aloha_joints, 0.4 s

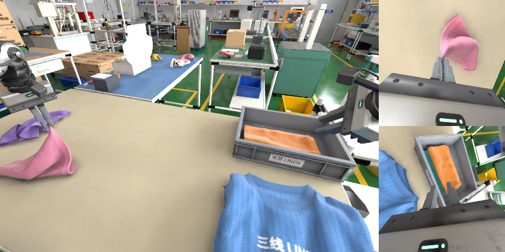R joints 101 49 -94 100 -98 56 -32, 569 -159 207, 56 32 -76, 83 -14 55, 24. L joints 81 80 -70 65 -96 97 -126, 398 610 144, 5 1 -100, -93 35 -5, 5. Torso joints 356. Base. Head 20 34. Camera 123 30 447, 77 28 -57, 34 -94 0
[1.410, 1.402, -1.214, 1.141, -1.671, 1.685, -2.206, 0.04, 1.770, 0.863, -1.648, 1.747, -1.711, 0.971, -0.563, 0.22, 0.356, 0.000, 0.000, 0.000, 0.351, 0.601]

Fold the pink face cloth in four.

[1.488, 1.427, -1.141, 1.304, -1.661, 1.796, -2.016, 0.06, 1.708, 0.937, -1.585, 1.860, -1.620, 0.855, -0.507, 0.22, 0.356, 0.000, 0.000, 0.000, 0.351, 0.601]
